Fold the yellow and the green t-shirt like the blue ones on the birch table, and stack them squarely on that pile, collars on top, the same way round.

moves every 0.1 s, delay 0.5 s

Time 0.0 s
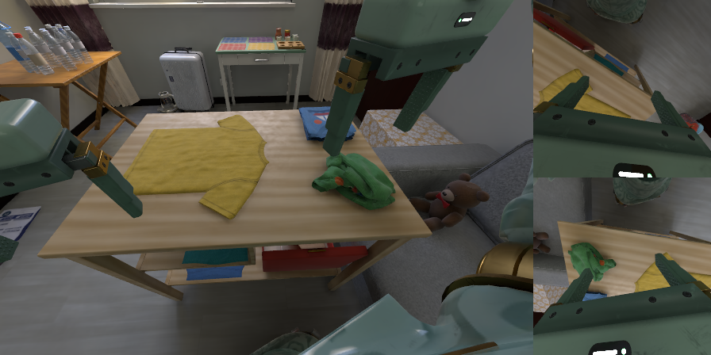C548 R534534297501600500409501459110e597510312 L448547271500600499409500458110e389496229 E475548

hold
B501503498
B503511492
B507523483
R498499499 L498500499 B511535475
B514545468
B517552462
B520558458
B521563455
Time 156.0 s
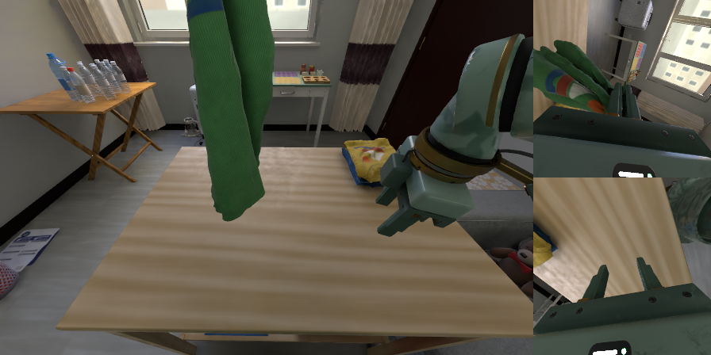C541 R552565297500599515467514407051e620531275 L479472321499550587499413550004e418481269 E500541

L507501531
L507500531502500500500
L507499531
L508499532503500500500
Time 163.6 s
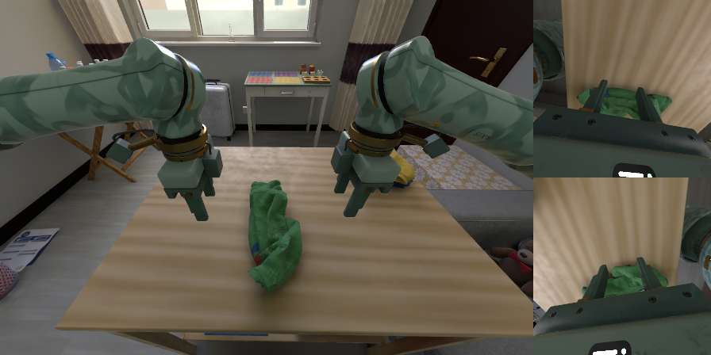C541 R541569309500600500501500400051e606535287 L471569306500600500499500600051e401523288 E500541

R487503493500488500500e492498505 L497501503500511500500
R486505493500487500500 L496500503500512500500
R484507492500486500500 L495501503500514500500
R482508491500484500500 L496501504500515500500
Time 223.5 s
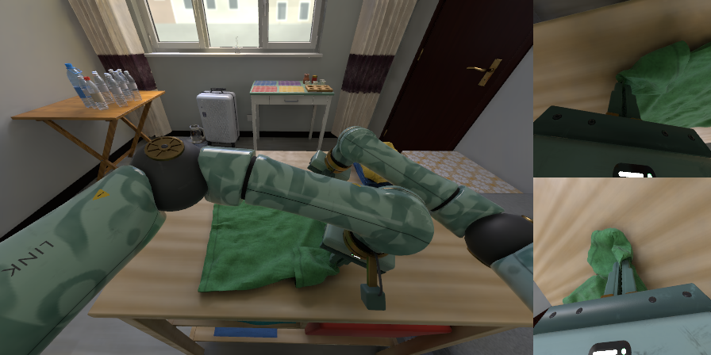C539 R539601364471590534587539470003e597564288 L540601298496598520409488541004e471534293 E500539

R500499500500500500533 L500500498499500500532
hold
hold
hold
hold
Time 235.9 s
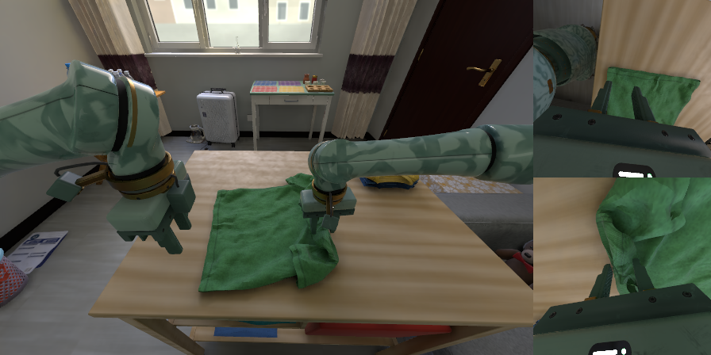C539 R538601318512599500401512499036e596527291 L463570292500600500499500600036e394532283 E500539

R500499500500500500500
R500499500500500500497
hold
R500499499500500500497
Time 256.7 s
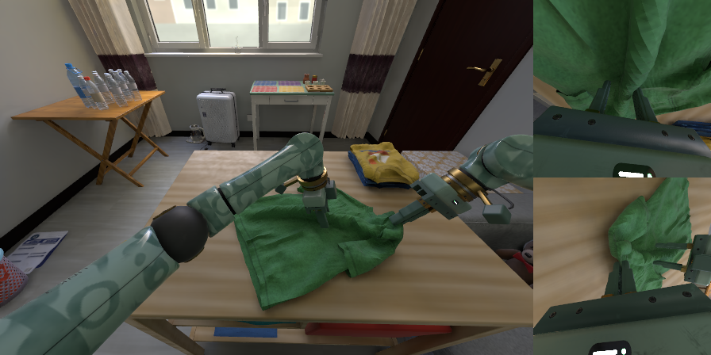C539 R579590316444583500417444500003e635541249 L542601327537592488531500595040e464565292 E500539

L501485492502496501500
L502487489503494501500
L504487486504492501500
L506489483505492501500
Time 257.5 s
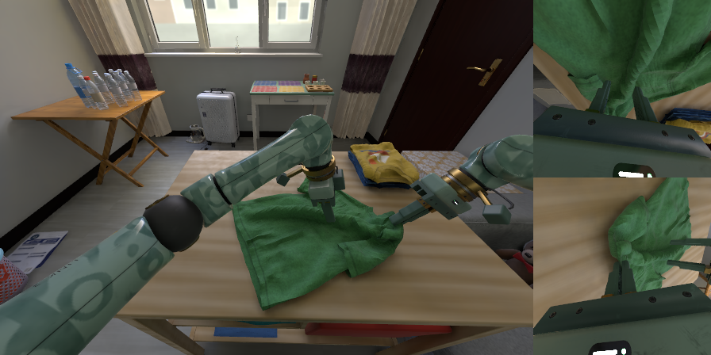C539 R579590316443582500418443500003e635541249 L542589322537593494524497597040e461560295 E500539

L507497483502495501500
L505499486502497501500
L504499490502498500500e504501498
L502499495501499500500e503502498
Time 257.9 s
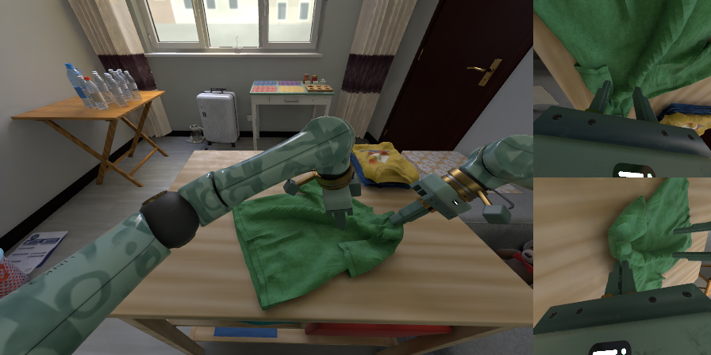C539 R579590316443582500418443500003e635541249 L545585316535594504514491599040e461559295 E500539

hold
L500500499
hold
hold
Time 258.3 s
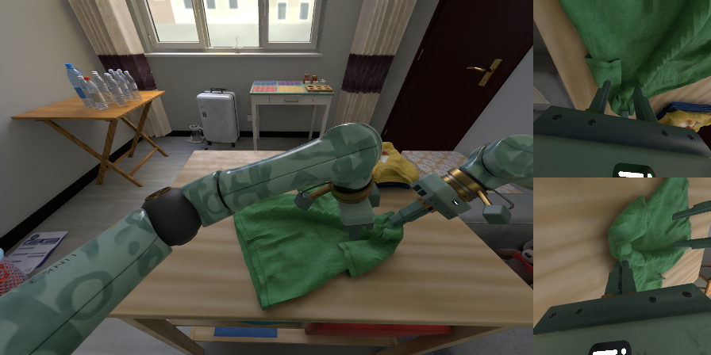C539 R579590316443582500418443500003e635541249 L548584309533594509507488599040e463557295 E500539

L500500499499500500500
L500502500498499500500
L500504500496499500500
L501506499494499499500
L501508499493499499500
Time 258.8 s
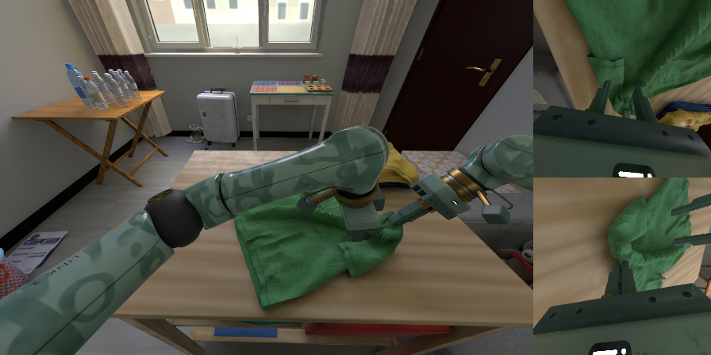C539 R579590316443582500418443500003e635541249 L549584308533594511506487599040e464557295 E500539

L501510499492499499500
L501512500492498500500
L501514500491498500500
L501515500492498499500
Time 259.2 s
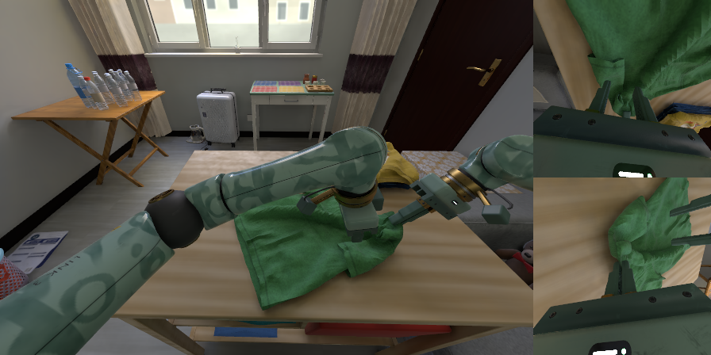C539 R579590316443582500418443500003e635541249 L549585308533594508505490599040e464558294 E500539

L501516499493499499500
L500517499
L500516499
L500515499
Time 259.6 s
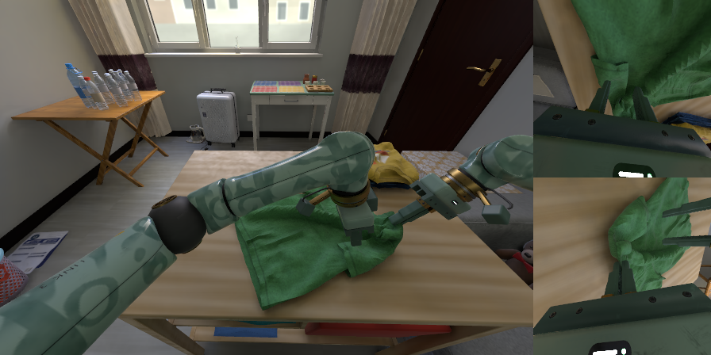C539 R579590316443583500417443500003e635541249 L550590308534594498503501600040e465561294 E500539

L501514499
L501511499
L500507500
L500503500
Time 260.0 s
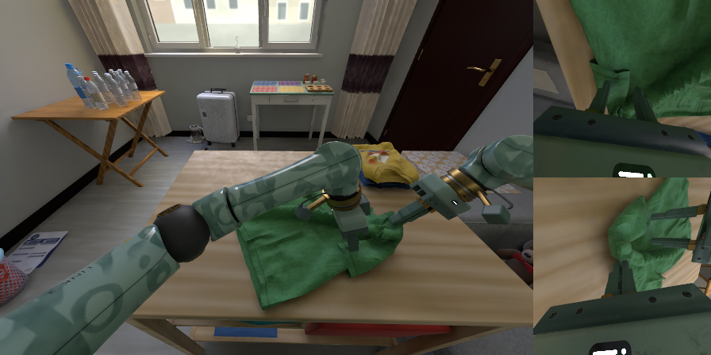C539 R579590316443582500418443500003e635541249 L550596308534593489502511599040e465565292 E500539

hold
hold
hold
L499499499500500500497
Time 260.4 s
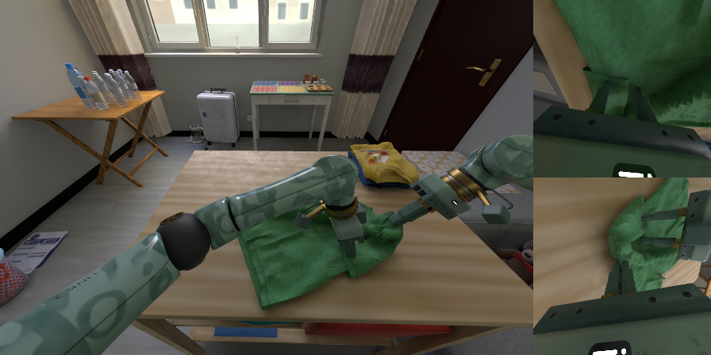C539 R579590316443582500418443500003e635541249 L551603308534593490502511599040e465569291 E500539

hold
L500500499500500500497
hold
L500500500500500500497
hold
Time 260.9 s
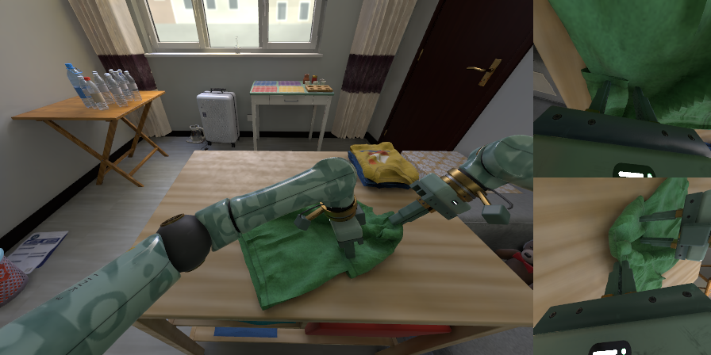C539 R579590316443582500418443500003e635541249 L551603308534593490502511599040e465569291 E500539

L500499500500500500497
L500499499
L500499499500500500497
hold
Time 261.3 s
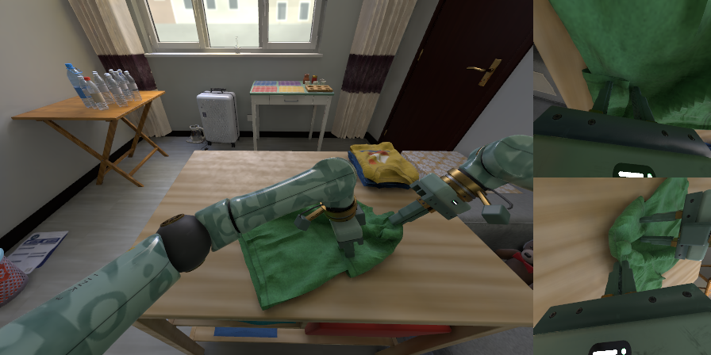C539 R579590316443582500418443500003e635541249 L551604308534593489502511599034e465569291 E500539

L499499500500500500497
hold
L500500499500500500497
L500500499
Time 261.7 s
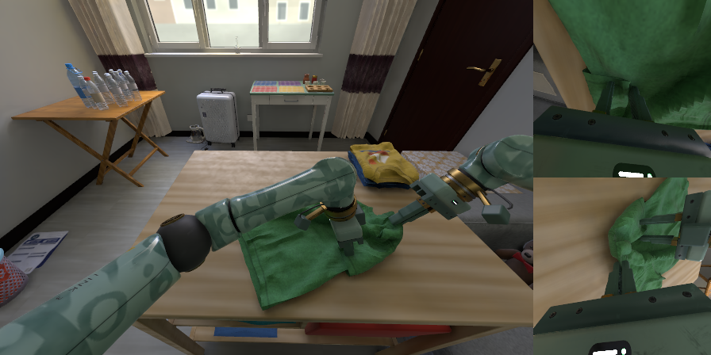C539 R579590316443582500418443500003e635541249 L551603308534593489502511599028e465569291 E500539

L500500499500500500497
hold
L500499500500500500497
hold
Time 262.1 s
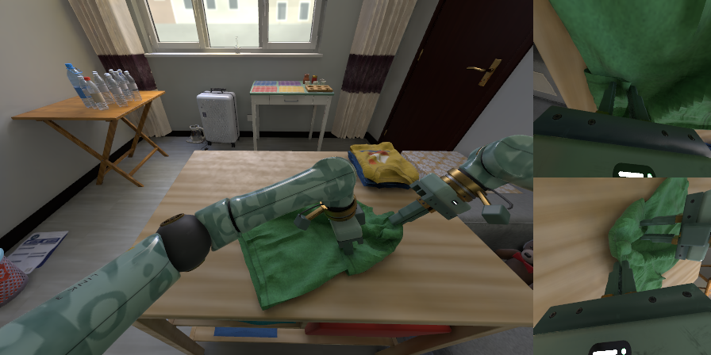C539 R579590316443582500418443500003e635541249 L550603308534593489502511599019e465569291 E500539

L500499500500500500497
hold
L500500499500500500497
hold
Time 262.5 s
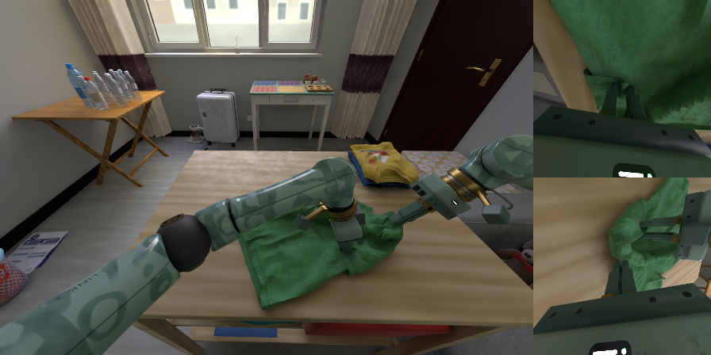C539 R579590316443582500418443500003e635541249 L551604308534593489502511599016e465569291 E500539

L500499499500500500497
hold
hold
hold
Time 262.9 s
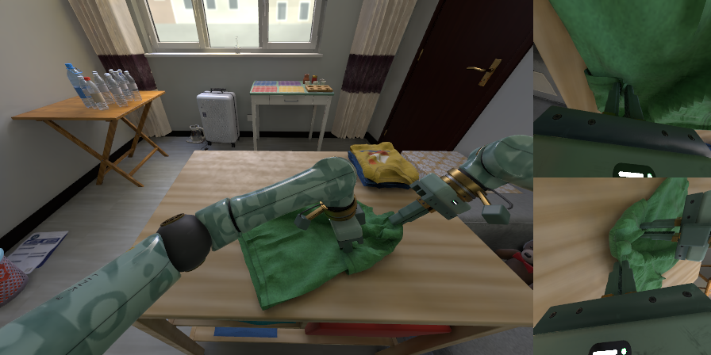C539 R579590316443582500418443500003e635541249 L551603308534593489502511599010e466569291 E500539

hold
L499500500500500500507
hold
hold
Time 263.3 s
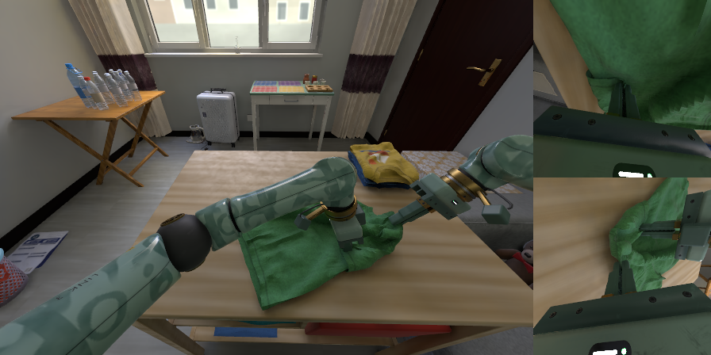C539 R579590316443582500418443500003e635541249 L551603308534593489501511599003e466568291 E500539

L500499499
hold
hold
hold
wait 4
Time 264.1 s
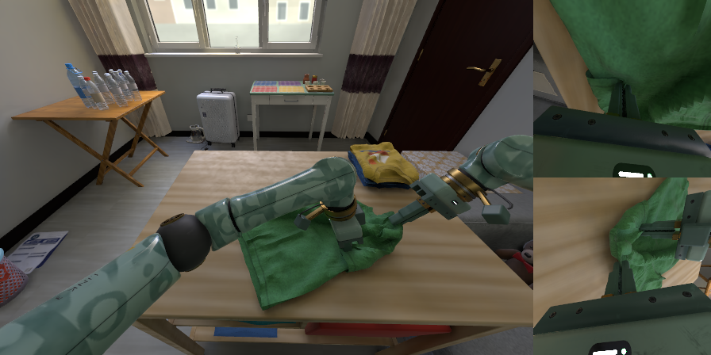C539 R579590316443582500418443500003e635541249 L550603308534593489501511599003e465569291 E500539

L500497499500500499490
L499495498
L498492498
L498490498
L498488497
L497487496
L497487495
L497487495
L497487493501499500500
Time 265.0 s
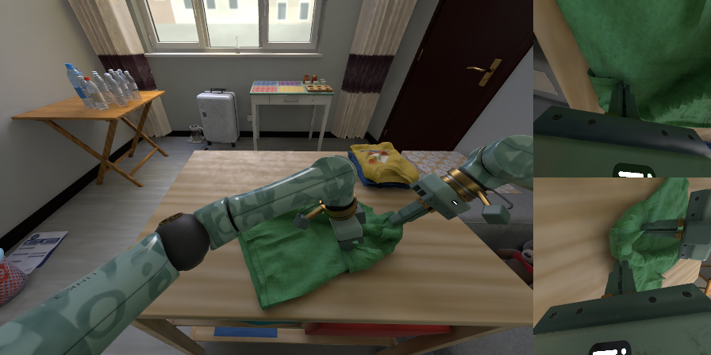C539 R579590316443582500418443500003e635541249 L550602307535593489502511599003e465568291 E500539

L497488493502498500500
L497489492503497500500
L497489492505496499500e495499502
L497489491506495498500
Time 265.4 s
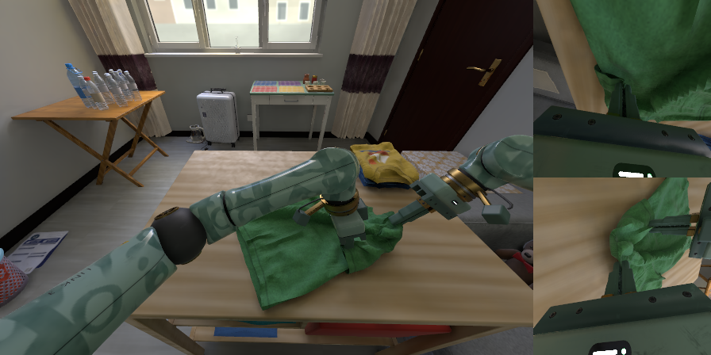C539 R579590316443582500418443500003e635541249 L549597306535593489501511599003e464566292 E500539

L497490490506495498500
L497491490506495499500
L498492489505495499500
L498492490505495499500
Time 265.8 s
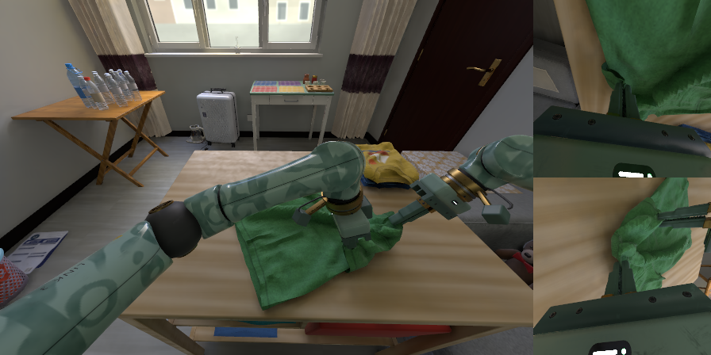C539 R579590316443582500418443500003e635541249 L548592303535593493499508600003e462563294 E500539

L498493490505496499500
L498495490504496499500
L498496490504496499500
L498497491504497499500
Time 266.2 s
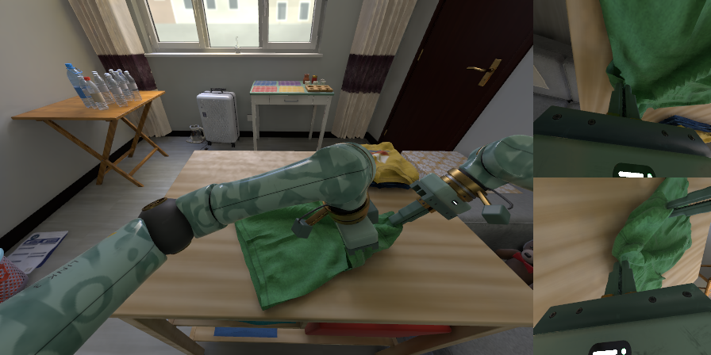C539 R579590316443582500418443500003e635541249 L547588299538593503492500600003e459562295 E500539

L499497493503497499500
L499498494502497499500
L499499495502498500500
L499499497
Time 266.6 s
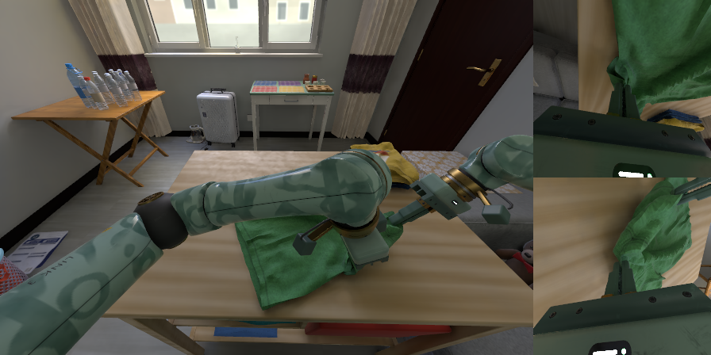C539 R579590316443582500418443500003e635541249 L546585295539591512485493599003e458560296 E500539

L500499498
hold
hold
R500500499500500500504 L501500498500500500504
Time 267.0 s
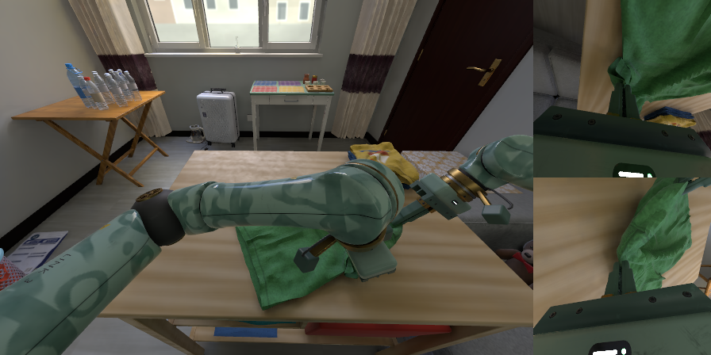C539 R579590316443582500418443500003e635541249 L546584292539590518480489597003e458559296 E500539

R500501499 L503500496
R500502500 L504501494
R501503500500500501500 L505502493
R501503500 L506503491
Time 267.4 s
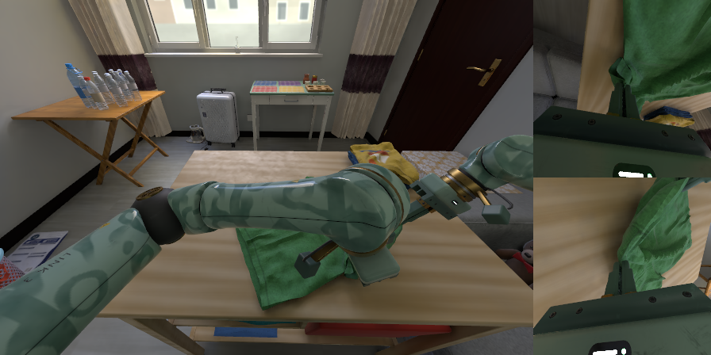C539 R579590316443582500418443500003e635541249 L545584292539590519480488597003e458558296 E500539

R502504499500500501500 L507503491
R501504499500500501500 L507504490
R501504500500500502500 L508505490
R502505500 L509506490
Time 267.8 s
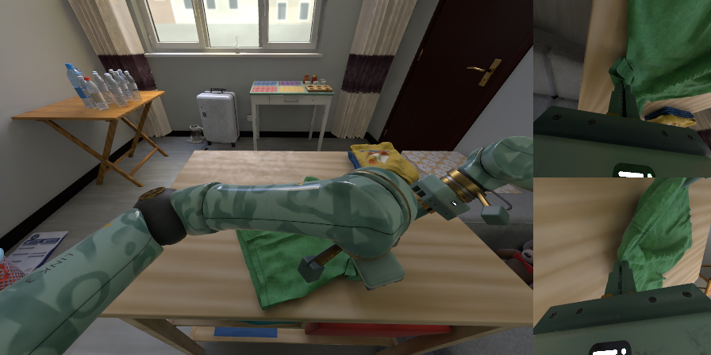C539 R579591316443582500418443500003e635541249 L547585290538590519480488597003e459558296 E500539

R502505500500500501500 L509507490
R502506500500500501500 L508507490
R502505500500500502500 L508507490501500499500e508509495
R502505500 L508508491502498497500
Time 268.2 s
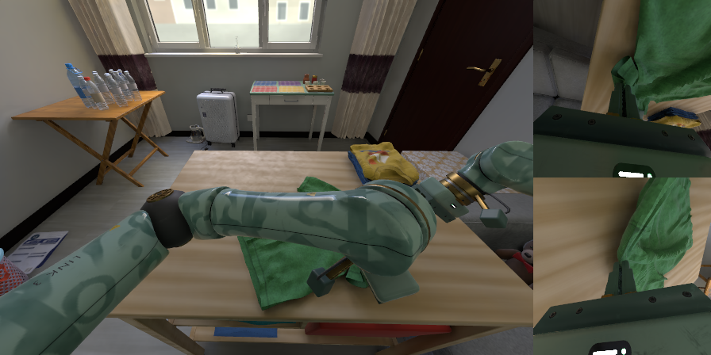C539 R579593316441581499419441500003e635542249 L550587286539590519480488597003e463558295 E500539

R502505500501500502500 L508509492504496495500
R502506500 L507510492504494494500
R502506500500500501500 L506510492504494494500
R502505500500500501500 L506510494504495495500
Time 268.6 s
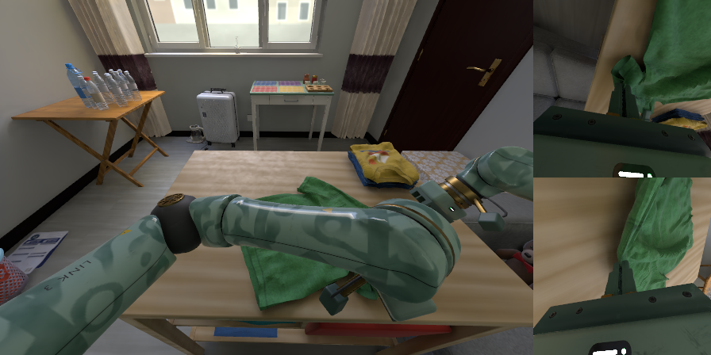C539 R580596316440580499420440500003e635543249 L554590282539590520480488597003e467560293 E500539

R501504500500500502500 L506510495504495495500
R501504500 L505509494504496495500
R501504500 L504508495504496495500
R501503500500500501500 L503508496503497496500
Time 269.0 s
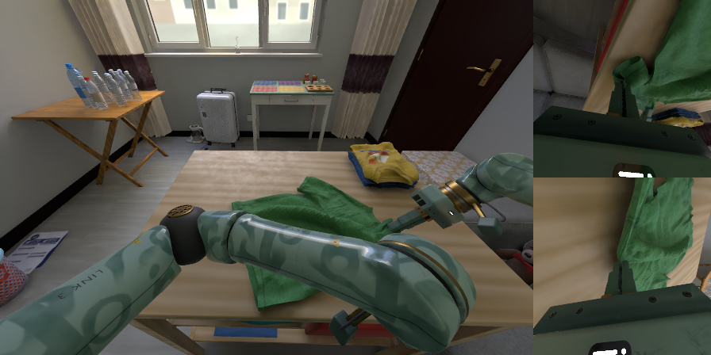C539 R581598316438579500421438499003e635544249 L557594279543586526472485595003e468564291 E500539

R501503500 L503507496502497497500
R501502500 L502505497502498498500
R501501500 L501504498502498498500
L501503499
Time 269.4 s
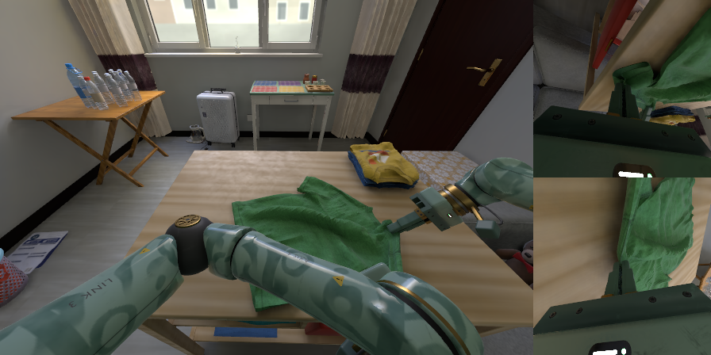C539 R582600317437577499423437499003e635544249 L559598277547581534465481592003e470568289 E500539

R500500499 L500501499
hold
hold
hold
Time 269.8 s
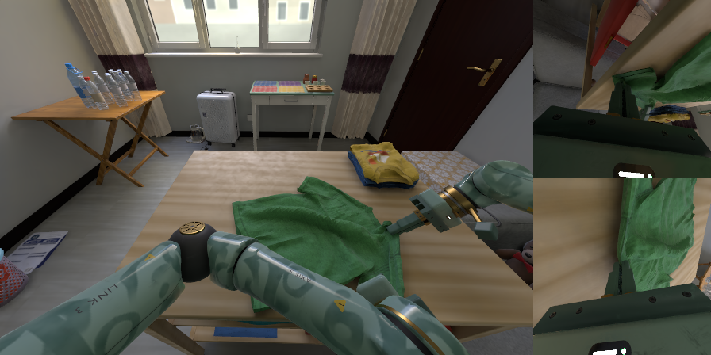C539 R582601317436577499423436500003e635545249 L560601276549578539460480589003e471571287 E500539

hold
R500499500500500501533 L500499499500500500533
hold
hold
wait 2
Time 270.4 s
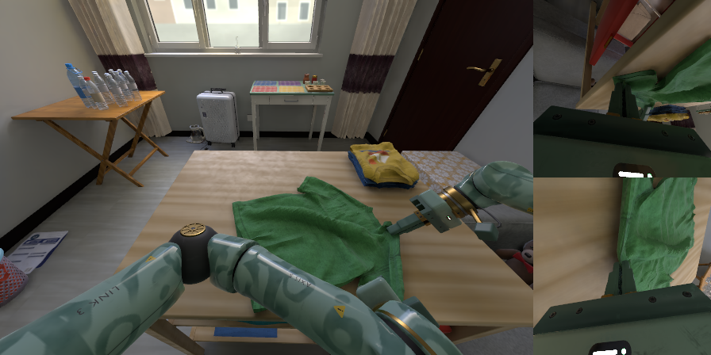C539 R582602316436577499423436500003e635545249 L560601276549578540460480589003e471571287 E500539

L500500500
R504496499 L499495499
R512488499501500499500 L496487497
R516481500502499497500 L494480496
R514476500503496494500 L493477496
R510472502504493491500e500488501 L490476499
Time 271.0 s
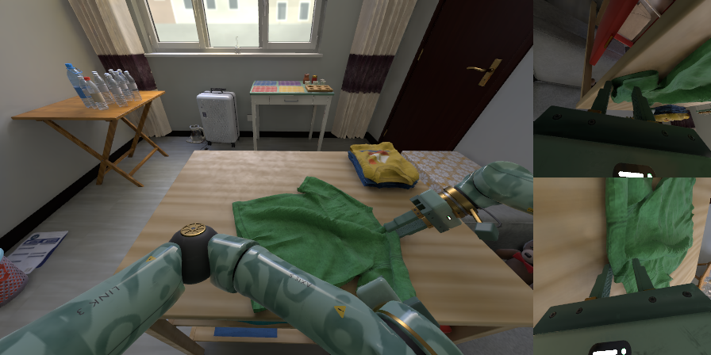C539 R582601317435576499424435500036e635545249 L561601276549578540460480589036e471571287 E500539

R507470502505492490500 L487475501
R505471503506492489500 L484475503
R503475503506491489500 L481475505
R501480503507489490500 L478476506
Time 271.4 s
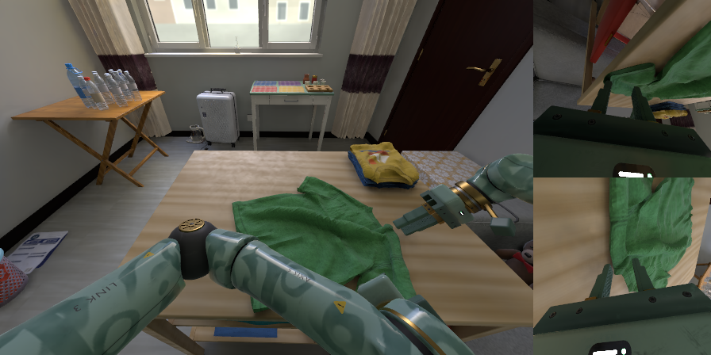C539 R587596317437578500422437498036e636544247 L559596275549578540460480589036e471569288 E500539

R500484504507487492500 L475477508
R500485504507486492500 L473480510500500501500
R499485504508486492500 L470483511499501503500
R498486504508486492500 L466487512499502506500e471486508
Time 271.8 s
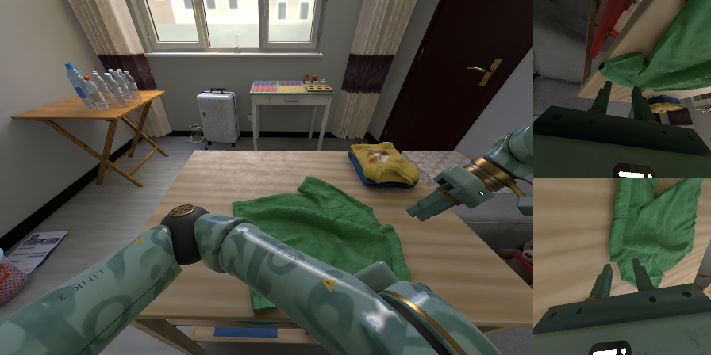C539 R590584318450586500415450484036e636539248 L553585276549577540460480589036e469563291 E500539

R499486504508486492500 L463490514500503509500e470485507
R498487505509485491500 L462492515500503511500e470483506
R498488505509484491500 L462493515499504512500
R497488505509485491500 L462493516499504512500
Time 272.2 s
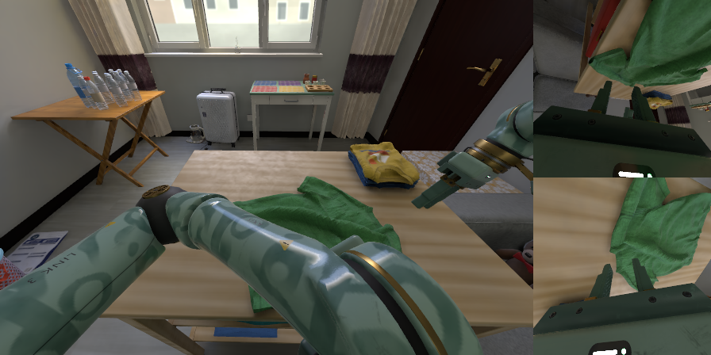C539 R590577320461592500414463464036e634537251 L543576279549578539460480590036e461557296 E500539

R497489505509485491500 L462494516499504511500
R495490506508485491500 L462495516499503511500e469488500
R495490506508485491500 L462496517499503511500e470491498
R494491506508485492500 L463496517499503510500e470491496
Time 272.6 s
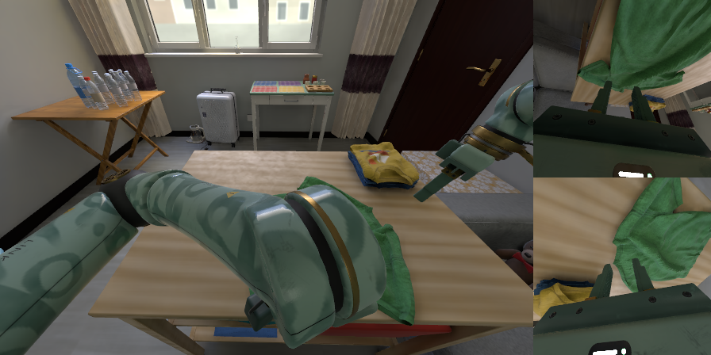C539 R590572322472596505421480442036e633534254 L527573285540584537467476591036e448551299 E500539

R493492506509485492500 L464496517500504510500e471491495
R492494506508486492500 L464497516500504510500e472493494
R492494506508487492500 L466497517499503509500e474494494
R491494506508487492500 L467497516499502508500e476495493
